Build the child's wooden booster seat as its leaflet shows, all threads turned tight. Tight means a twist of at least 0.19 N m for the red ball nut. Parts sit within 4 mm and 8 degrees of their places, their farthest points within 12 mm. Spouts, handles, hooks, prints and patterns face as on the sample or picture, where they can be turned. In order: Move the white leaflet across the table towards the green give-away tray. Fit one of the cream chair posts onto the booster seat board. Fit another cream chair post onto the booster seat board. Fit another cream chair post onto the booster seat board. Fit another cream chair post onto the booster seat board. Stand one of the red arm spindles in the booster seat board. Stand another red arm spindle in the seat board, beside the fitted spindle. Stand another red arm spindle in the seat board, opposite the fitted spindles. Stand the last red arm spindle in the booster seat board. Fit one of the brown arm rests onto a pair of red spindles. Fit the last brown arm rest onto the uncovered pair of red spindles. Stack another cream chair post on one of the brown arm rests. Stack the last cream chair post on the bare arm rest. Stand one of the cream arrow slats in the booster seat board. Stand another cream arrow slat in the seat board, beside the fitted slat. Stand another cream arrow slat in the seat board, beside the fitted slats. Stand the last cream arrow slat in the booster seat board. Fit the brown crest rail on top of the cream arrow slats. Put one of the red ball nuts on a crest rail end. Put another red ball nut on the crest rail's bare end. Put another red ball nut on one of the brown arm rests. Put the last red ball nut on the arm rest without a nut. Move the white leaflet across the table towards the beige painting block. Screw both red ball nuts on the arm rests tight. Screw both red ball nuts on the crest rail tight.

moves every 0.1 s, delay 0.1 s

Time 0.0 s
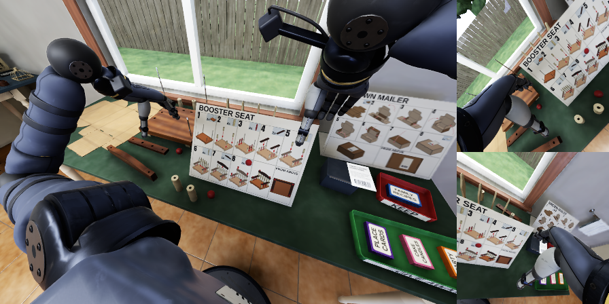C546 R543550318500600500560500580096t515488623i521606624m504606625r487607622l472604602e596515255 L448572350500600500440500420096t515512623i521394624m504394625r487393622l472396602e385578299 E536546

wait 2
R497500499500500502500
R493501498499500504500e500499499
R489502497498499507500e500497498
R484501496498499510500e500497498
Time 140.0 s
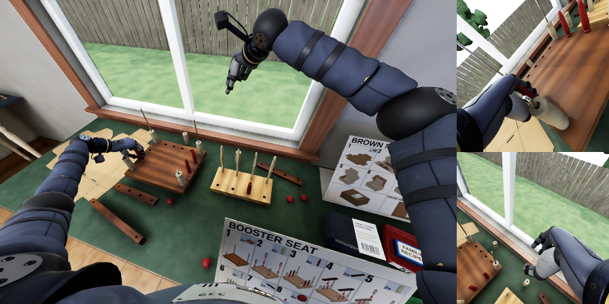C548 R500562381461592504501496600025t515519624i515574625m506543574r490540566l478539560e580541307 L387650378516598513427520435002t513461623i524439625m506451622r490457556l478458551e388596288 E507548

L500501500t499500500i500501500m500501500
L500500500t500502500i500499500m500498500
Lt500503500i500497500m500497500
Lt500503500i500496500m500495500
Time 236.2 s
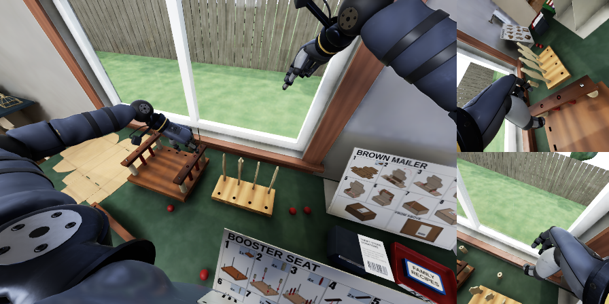C546 R545548373465592515531497595025t515519624i515574625m506543574r490540566l478539560e596533278 L457614367508598520402504519042t515491624i515412625m506456574r490460566l479461560e382558304 E524546

L496466517493483498500t500497500i500510500
L496470518493483498500t500498500i500505500
L495475518493484498500i500503500
L495479518493484499500t500497500
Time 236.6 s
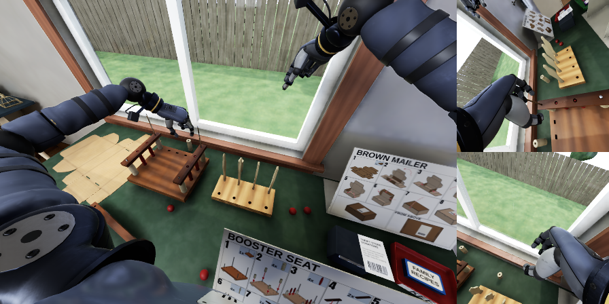C546 R545548373465592515531497595025t515519624i515574625m506543574r490540566l478539560e596533278 L455598374507599511401507493030t515484625i515424625m506456574r490460566l479461560e383557306 E524546

L495483518493484499500t500497499i500505499
L494486518493483498500t501487498i501515497m500500497r500500498l500500498
L493490518493483497500t500499500i499500500m501500500r500500501l501500500
L494494518494484498500m500500501r500500501
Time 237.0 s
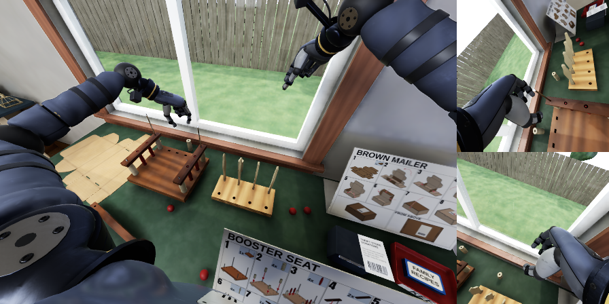C546 R545548373465592515531497595025t515519624i515574625m506543574r490540566l478539560e596533278 L452590382508600501406508467021t515479624i516430625m506456574r490460566l478461559e386557310 E524546

L493498518495483498500r500500501l500500501
L492502519495483498500
L492507519494483497500i500499500
L492510519495483497500
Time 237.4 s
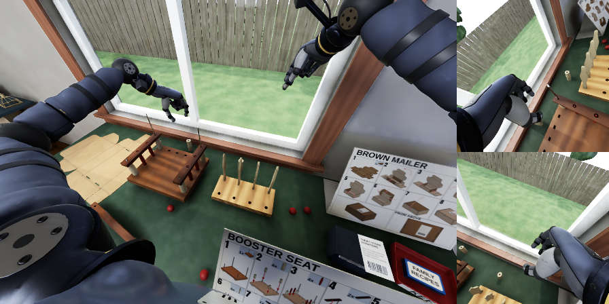C546 R545548373465592515531497595025t515519624i515574625m506543574r490540566l478539560e596533278 L449589390512599494418507444025t515481624i515426625m506456575r490460566l479461560e388557312 E524546

L491514520495483497500
L491518520496483497500
L490523520496483497500
L489527520496482497500
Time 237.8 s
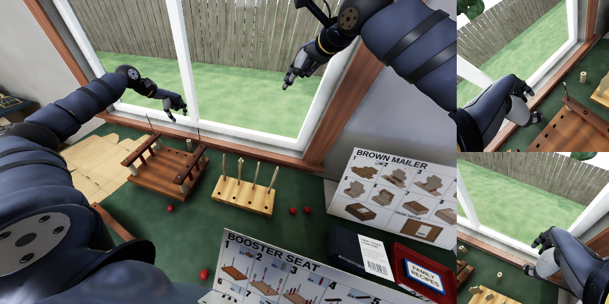C546 R545548373465592515531497595025t515519624i515574625m506543574r490540566l478539560e596533278 L445597400520597490438505422025t515481624i515426625m506456575r490460566l478461560e390560314 E524546

L488531521497482497500e504504504
L488534521498483496500
L488537521498483496500
L487543521498483496500
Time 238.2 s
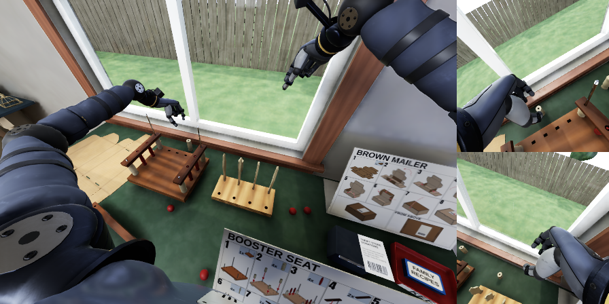C546 R545548373465592515531497595025t515519624i515574625m506543574r490540566l478539560e596533278 L441611410528596491461503408025t515481624i515425625m506456575r490460566l478461560e393563317 E524546

L488546520499484496500
L489547518500485496500
L491546515500487497500
L494542512500489498500
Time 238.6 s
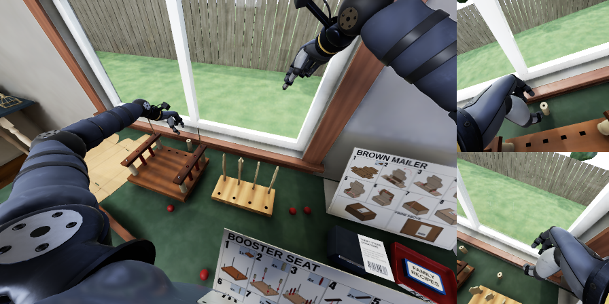C546 R545548373465592515531497595025t515519624i515574625m506543574r490540566l478539560e596533278 L436631418536593497484503401025t515481624i515425625m506456575r490460566l478461560e399572320 E524546

L499532508500493499500
L503521504e511508506
L502510501
L501502500
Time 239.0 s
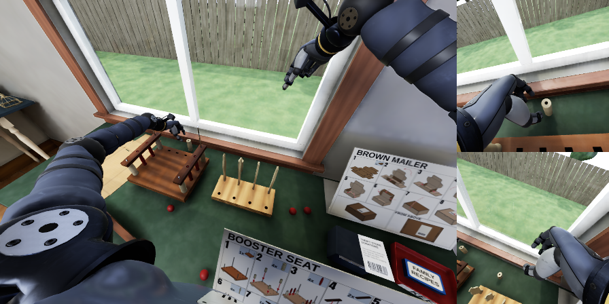C546 R545548373465592515531497595025t515519624i515574625m506543574r490540566l478539560e596533278 L435643421537593499493502400025t515481624i515425625m506456575r490460566l478461560e404576322 E524546

hold
hold
L504507499
L509516499
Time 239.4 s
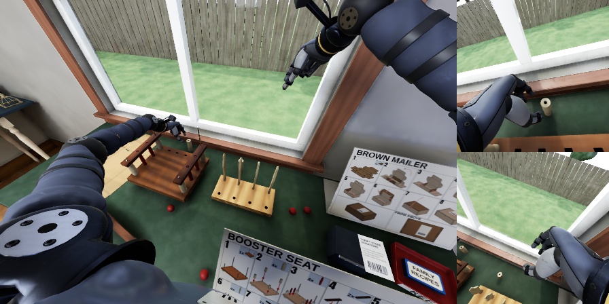C546 R545548373465592515531497595025t515519624i515574625m506543574r490540566l478539560e596533278 L436644421537593500493503400025t515481624i515425625m506456575r490460566l478461560e404576323 E524546

L512522499500500499500
L512523499
L509521499
L506516500
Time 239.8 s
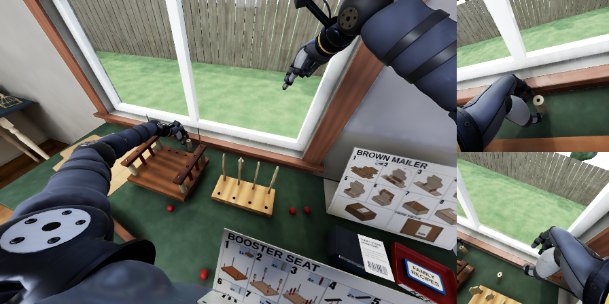C546 R545548373465592515531497595025t515519624i515574625m506543574r490540566l478539560e596533278 L440653421538592500493503400025t515481624i515425625m506456575r490460566l478461560e408581323 E524546

L503509499
hold
L500499500
Lt500495500i500504500
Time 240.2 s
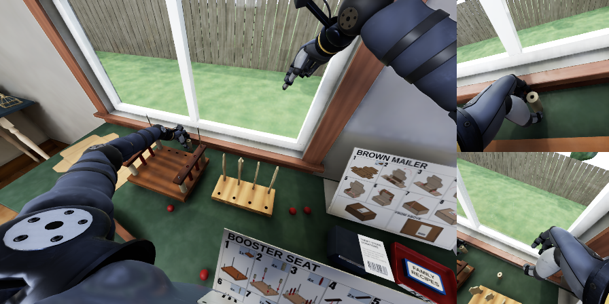C546 R545548373465592515531497595025t515519624i515574625m506543574r490540566l478539560e596533278 L442657421538592500493503400025t515481624i515425625m506456575r490460566l478461560e411584324 E524546

Li500505500
Lt500495500i500505500
Lt500496500i500505500
Lt500496500i500505500
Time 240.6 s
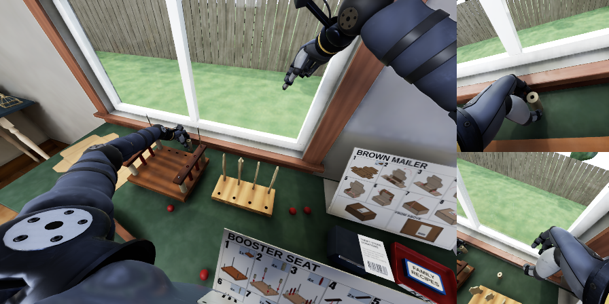C546 R545548373465592515531497595025t515519624i515574625m506543574r490540566l478539560e596533278 L442657421538593500493503400018t515476624i515430625m506456575r490460566l478461560e411584324 E524546

Lt500496500i500505500
L500500500t500496500i500505500
Lt500500499i500501500
Lt500493498i501508498m500500499r500500499l501500499
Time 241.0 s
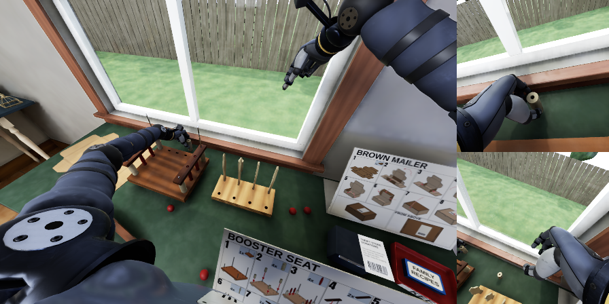C546 R545548373465592515531497595025t515519624i515574625m506543574r490540566l478539560e596533278 L442657421538593500493503400013t515473625i515434626m506456575r490460566l478461560e411584324 E524546

Lt501485496i502515495m500500497r500500497l501500497
Lt502480494i503519493
Lt502480494m500500497r500500497l501500497
Lt502480494i503518494m500500497r500500497l501500497
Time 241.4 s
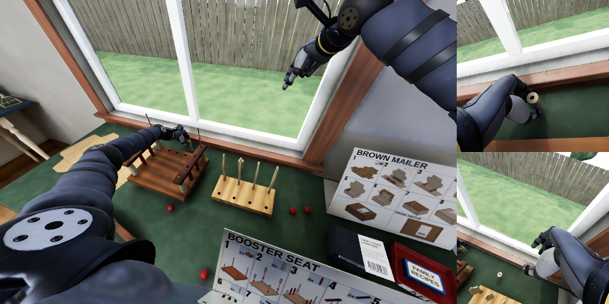C546 R545548373465592515531497595025t515519624i515574625m506543574r490540566l478539560e596533278 L442657421538593500493503400011t515472624i516436625m506456572r490460563l479461557e411584324 E524546

Lm500500497r500500497
Lm500500497r500500497l500500498
L500498500m500500497r500500497l500500498
L500489500
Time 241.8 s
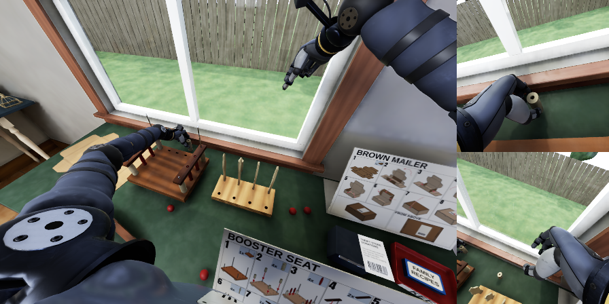C546 R545548373465592515531497595025t515519624i515574625m506543574r490540566l478539560e596533278 L442657421538593500493503400011t515472624i516436625m506456568r491460560l479461554e411584324 E524546

L500478500m500500497r500499498l500499498
L500464500
L500453499499499500500m500500497
L500448499m500499498r499499499l500499499e482467497
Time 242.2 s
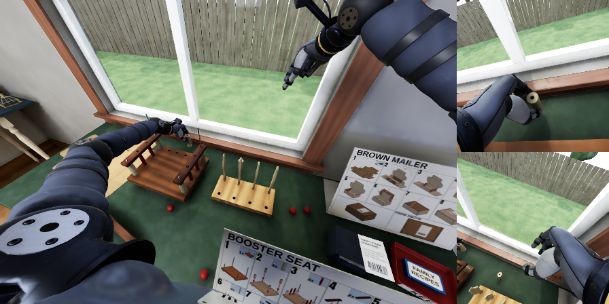C546 R545548373465592515531497595025t515519624i515574625m506543574r490540566l478539560e596533278 L442645421538593500493503400011t515472624i516436625m506456565r491460558l479460552e406578323 E524546

L501446499500499500500e484470496
L499446499500498500500
L496446499m500500499r500499499l500499499
L490447498500499500500
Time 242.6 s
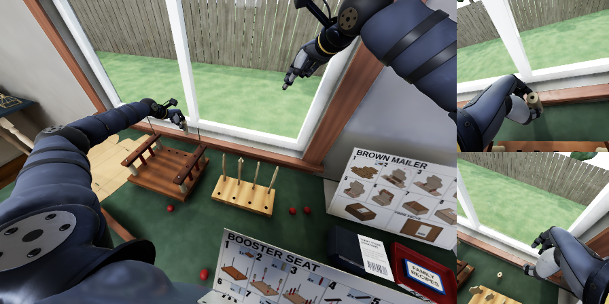C546 R545548373465592515531497595025t515519624i515574625m506543574r490540566l478539560e596533278 L441619421538593501496502400011t515472624i516436625m506455563r490459557l478459551e397564321 E524546

L485448496500499500500
L479451494500499500500
L474454493499499500500
L468457492499498500500
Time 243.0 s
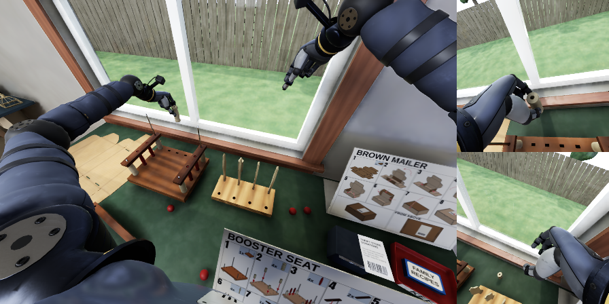C546 R545548373465592515531497595025t515519624i515574625m506543574r490540566l478539560e596533278 L432597419537593501498502400011t515472624i516436625m506455563r490458556l478458551e392558316 E524546

L464461490
L462463489500499500500
L461464490500499500500
L461464490500499500500
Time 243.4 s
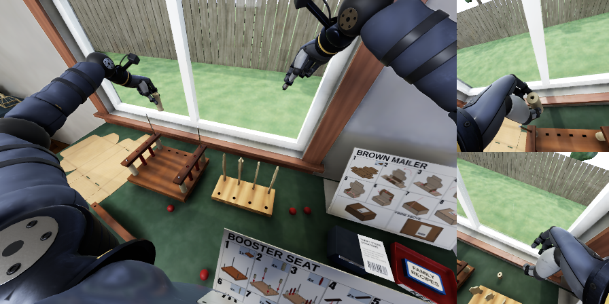C546 R545548373465592515531497595025t515519624i515574625m506543574r490540566l478539560e596533278 L415580414537593502500502400011t515472624i516436625m506455563r490458556l478458551e388554312 E524546

L464470490500499500500
L474497493500498500500
L485525496
L494531499
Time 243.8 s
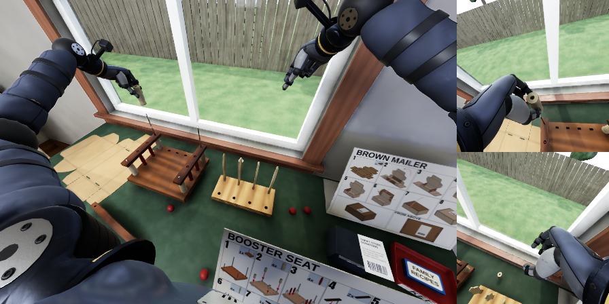C546 R545548373465592515531497595025t515519624i515574625m506543574r490540566l478539560e596533278 L404576411538593503502502400011t515472624i516436625m506455563r490458556l478458551e386553310 E524546

L498523500
L501512500
hold
hold
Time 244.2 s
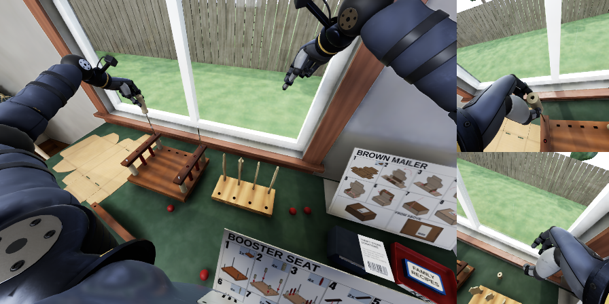C546 R545548373465592515531497595025t515519624i515574625m506543574r490540566l478539560e596533278 L403585411538593503502502400011t515472624i516436625m506455563r490458556l478458551e384555307 E524546

hold
L500501499
L500502498499500501500
L500503498
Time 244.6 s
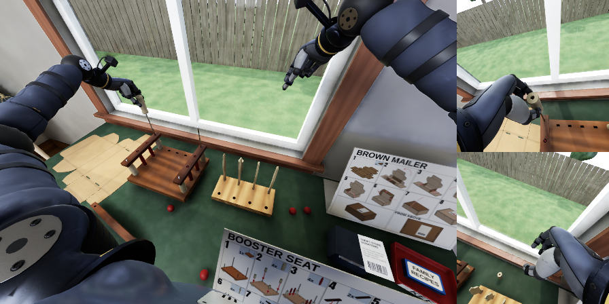C546 R545548373465592515531497595025t515519624i515574625m506543574r490540566l478539560e596533278 L403585411537593503502502400011t515472624i516436625m506455563r490458556l478458551e384555307 E524546

L501504499
L500505499t503480494r500499500
L500505500
hold
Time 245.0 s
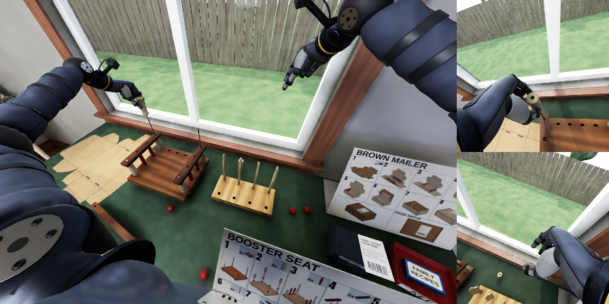C546 R545548373465592515531497595025t515519624i515574625m506543574r490540566l478539560e596533278 L403587410537593502502501400011t515471624i516436625m506455563r490458556l478458551e383555307 E524546

hold
hold
L500509499
L500520499
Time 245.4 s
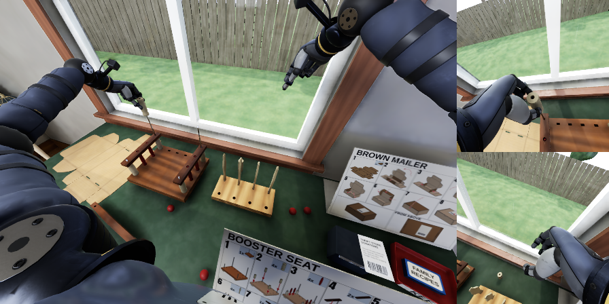C546 R545548373465592515531497595025t515519624i515574625m506543574r490540566l478539560e596533278 L403589411537593502502502400011t516471624i516436625m506455563r490457556l478458551e383555306 E524546

L499531499
L500537500
L500539500
L500537499
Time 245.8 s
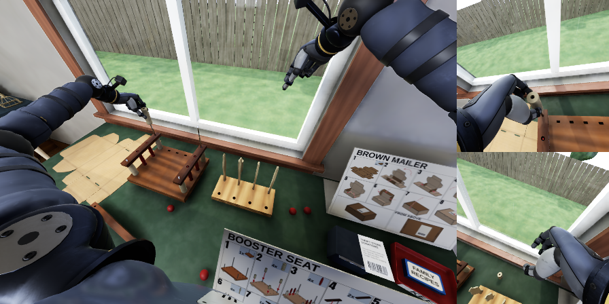C546 R545548373465592515531497595025t515519624i515574625m506543574r490540566l478539560e596533278 L403602410537593502502501400011t516471624i516436625m506455563r490457556l478458551e383557305 E524546

L500533499e501503502
L500529500e503503503
L500520500500499500500e502504503
L500513499t501486496i502514496e501503502
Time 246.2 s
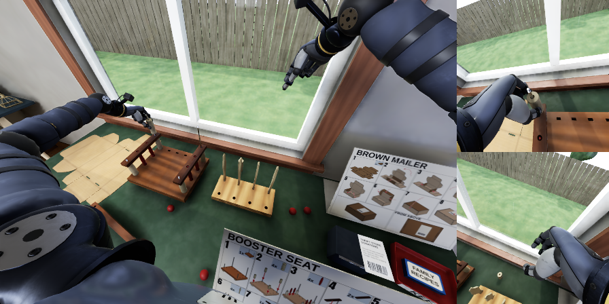C546 R545548373465592515531497595025t515519624i515574625m506543574r490540566l478539560e596533278 L403616411537593502502501400011t516471624i516435625m506455563r490457556l478458551e384559307 E524546

Lt500495499i500505499e500500501
L501501499t500501500i500499500
Lt500502500i500498500
L500500500t500503500i500497500
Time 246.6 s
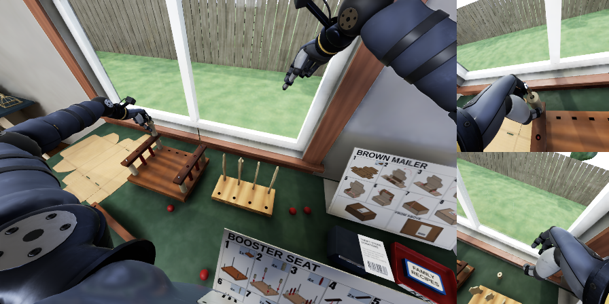C546 R545548373465592515531497595025t515519624i515574625m506543574r490540566l478539560e596533278 L403618410537593502503501400014t516473624i515433626m506455563r490457556l478458551e384559307 E524546

Lt500504500i500497500
Lt500507500i500493500m500501505r500501502l500502504
Lt499506500m500501506r500502506l500501503
Lm500499507r500501505l501502506
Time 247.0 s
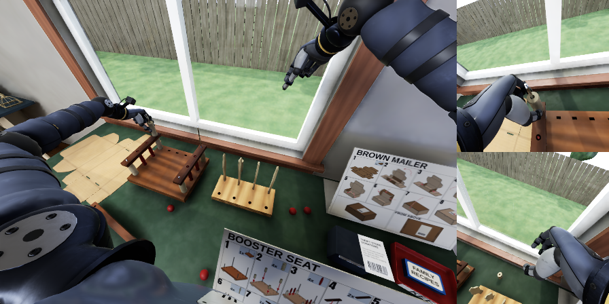C546 R545548373465592515531497595025t515519624i515574625m506543574r490540566l478539560e596533278 L403618411537593502503501400021t516478624i515428626m506456565r490458557l478459552e384559307 E524546

Lt499502500m500500506r500501503l501501503
Lm500500505r500500502l500500502
Lm500501504r500500502l500500502
Lr500500502
